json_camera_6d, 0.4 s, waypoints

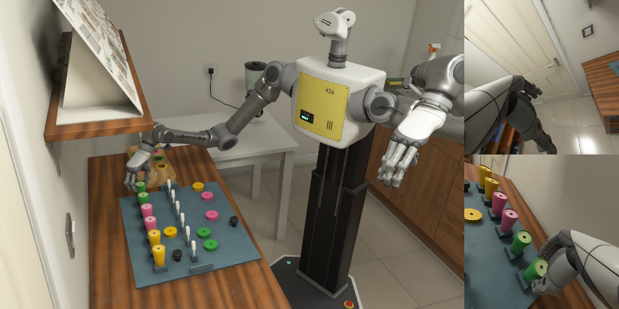R -378 127 1674, -2 87 49, -63 37 -68, 46, tips 13 19 134, 26 82 135, 6 81 135, -11 43 71. L 375 32 921, -2 87 50, 73 -33 60, 104, tips 9 10 133, 25 -112 135, 7 -113 135, -11 -113 131. Base. Camera 1901, 2 -87 -49
{"right": {"position": [-0.378, 0.127, 1.674], "rotation": [0.779, 0.324, -0.536, -0.626, 0.373, -0.685], "gripper": 0.046, "thumb": [0.013, 0.019, 0.134], "index": [0.026, 0.082, 0.135], "middle": [0.006, 0.081, 0.135], "ring": [-0.011, 0.043, 0.071]}, "left": {"position": [0.375, 0.032, 0.921], "rotation": [-0.683, -0.375, 0.627, 0.730, -0.325, 0.601], "gripper": 0.104, "thumb": [0.009, 0.010, 0.133], "index": [0.025, -0.112, 0.135], "middle": [0.007, -0.113, 0.135], "ring": [-0.011, -0.113, 0.131]}, "base": [0.000, 0.000, 0.000]}

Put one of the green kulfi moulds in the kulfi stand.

{"right": {"position": [-0.377, 0.130, 1.677], "rotation": [0.779, 0.326, -0.536, -0.627, 0.372, -0.684], "gripper": 0.020, "thumb": [0.015, 0.027, 0.134], "index": [0.026, 0.074, 0.135], "middle": [0.006, 0.072, 0.135], "ring": [-0.011, 0.043, 0.071]}, "left": {"position": [0.375, 0.032, 0.921], "rotation": [-0.683, -0.375, 0.627, 0.730, -0.325, 0.601], "gripper": 0.104, "thumb": [0.009, 0.010, 0.133], "index": [0.025, -0.112, 0.135], "middle": [0.007, -0.113, 0.135], "ring": [-0.011, -0.113, 0.131]}, "base": [0.000, 0.000, 0.000]}
